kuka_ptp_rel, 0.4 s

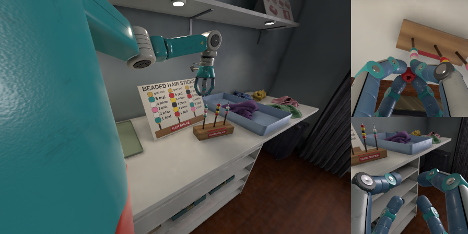R joints 3 29 -71 108 -88 -40 -123, 321 -28 146, 85 53 -1, 38 -61 -70, 30, tips 0 -22 123, 22 0 123, 0 21 123, -22 0 123. L joints 49 55 -30 65 -115 99 58, 532 478 242, -1 0 -100, 66 75 0, 12, tips 0 11 123, 13 0 123, 0 -14 123, -12 0 123. Torso joints 566. Base. Head 58 28. Camera 125 77 408, 47 75 -47, 85 -53 0

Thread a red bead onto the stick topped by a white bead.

R: PTP_REL {A1 0.05, A2 0.04, A3 0.04, A4 -0.04, A5 0.03, A6 0.04, A7 0.12}
R: GRIP(29.4)
L: PTP_REL {A1 1.16, A2 -0.91, A3 -0.53, A4 -2.13, A5 -0.38, A6 -0.57, A7 -1.58}
L: GRIP(0.0)
